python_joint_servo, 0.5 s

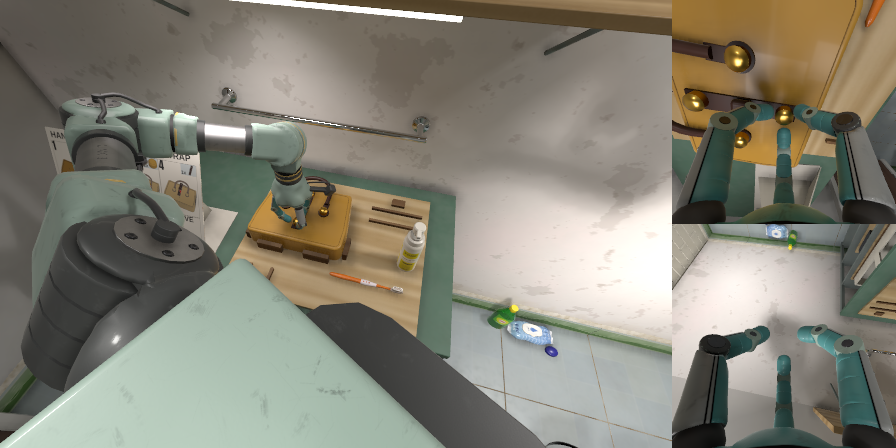R joints 75 65 -43 130 116 -115 6, 478 -299 425, 60 13 -79, -4 99 13, 38, tips 0 -27 147, 23 13 146, -23 13 146. L joints 41 77 -64 112 98 -88 128, 356 440 97, 0 0 -100, -39 -92 0, 27, tips 0 21 147, 19 -11 146, -18 -11 146. Torso joints 418. Base. Head 42 53. Camera 80 50 695, 44 40 -80, 67 -74 0
right.servo_j([1.308, 1.133, -0.754, 2.270, 2.017, -2.013, 0.111])
right.gripper.move(0.038)
right.move_thumb(0.000, -0.027, 0.147)
right.move_index(0.023, 0.013, 0.146)
right.move_middle(-0.023, 0.013, 0.146)
left.servo_j([0.724, 1.350, -1.120, 1.954, 1.712, -1.532, 2.226])
left.gripper.move(0.027)
left.move_thumb(0.000, 0.021, 0.147)
left.move_index(0.019, -0.011, 0.146)
left.move_middle(-0.018, -0.011, 0.146)
torso.move(0.418)
base.move(0.000, 0.000, 0.000)
head.move(0.736, 0.924)

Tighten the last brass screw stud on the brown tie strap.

right.move_thumb(0.000, -0.028, 0.147)
right.move_index(0.023, 0.013, 0.147)
right.move_middle(-0.023, 0.014, 0.147)
left.servo_j([0.719, 1.344, -1.130, 1.947, 1.692, -1.516, 2.639])
left.move_thumb(0.000, 0.022, 0.147)
head.move(0.734, 0.924)
